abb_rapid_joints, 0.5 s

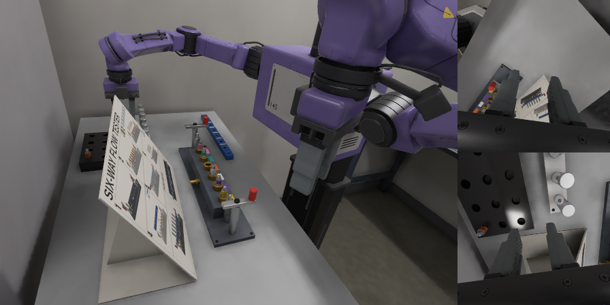R joints 102 58 81 95 -47 -110 -8, 531 -299 159, -1 0 -100, -98 18 1, 36. L joints 157 70 52 112 -12 -134 17, 399 331 330, 0 0 -100, 95 31 0, 41. Torso joints 763. Base. Camera 660 512 534, -47 -71 -53, -86 50 10
T_ROB_R: MoveAbsJ [102.2,57.9,80.7,95.1,-47.4,-110.3,-7.5], vmax, fine, tool0;
T_ROB_R: g_MoveTo 35.6;
T_ROB_L: MoveAbsJ [156.6,70.1,51.5,112.3,-12.1,-134.2,16.9], vmax, fine, tool0;
T_ROB_L: g_MoveTo 40.5;
Set_torso [763.2];
Set_base [0.0,0.0,0.0];

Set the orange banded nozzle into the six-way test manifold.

T_ROB_R: MoveAbsJ [92.0,34.3,82.9,55.2,-53.0,-103.6,-26.8], vmax, fine, tool0;
T_ROB_L: MoveAbsJ [156.8,69.9,51.5,112.1,-11.7,-134.5,17.0], vmax, fine, tool0;
Set_torso [761.6];
